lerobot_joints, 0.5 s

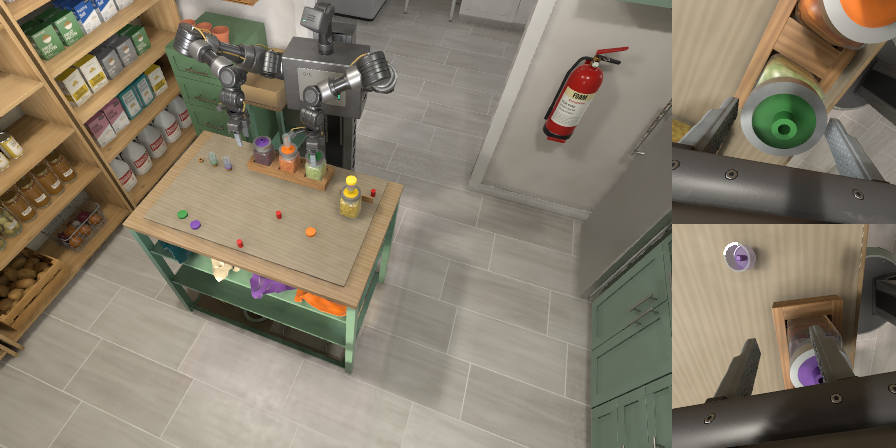R joints 136 38 -123 126 -67 27 84, 429 -274 180, -1 0 -100, -100 3 1, 52. L joints 130 4 -118 114 -51 27 -61, 432 43 151, 0 0 -100, -99 -17 0, 90. Torso joints 685. Base. Camera 1609 432 1341, -58 -15 -80, -24 97 -1
{"right_j1.pos": 135.7, "right_j2.pos": 38.2, "right_j3.pos": -123.3, "right_j4.pos": 125.8, "right_j5.pos": -67.4, "right_j6.pos": 27.0, "right_j7.pos": 84.3, "right_grip.pos": 47, "left_j1.pos": 130.3, "left_j2.pos": 3.6, "left_j3.pos": -118.5, "left_j4.pos": 113.8, "left_j5.pos": -50.9, "left_j6.pos": 27.3, "left_j7.pos": -61.0, "left_grip.pos": 82, "t1.pos": 684.6, "forward.pos": 0.0, "left.pos": 0.0, "turn_left.pos": 0.0}

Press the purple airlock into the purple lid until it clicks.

{"right_j1.pos": 134.7, "right_j2.pos": 44.2, "right_j3.pos": -131.2, "right_j4.pos": 117.8, "right_j5.pos": -69.3, "right_j6.pos": 23.4, "right_j7.pos": 45.2, "right_grip.pos": 47, "left_j1.pos": 127.0, "left_j2.pos": 5.1, "left_j3.pos": -113.8, "left_j4.pos": 113.5, "left_j5.pos": -56.9, "left_j6.pos": 26.2, "left_j7.pos": -0.6, "left_grip.pos": 82, "t1.pos": 684.9, "forward.pos": 0.0, "left.pos": 0.0, "turn_left.pos": 0.0}
